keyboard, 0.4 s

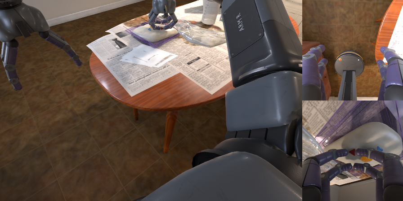R 57 420 901, -3 95 31, -99 0 -10, 17, tips 22 -19 156, 22 17 156, -22 11 157, -22 -11 156. L -315 312 394, 0 100 0, 78 0 62, 151, tips 22 88 176, 22 -88 176, -22 -88 176, -22 88 176. Camera 471, 0 76 65, 100 0 0

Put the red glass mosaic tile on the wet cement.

R> z8 index 0 1 0 middle 0 5 0 ring 0 -4 0
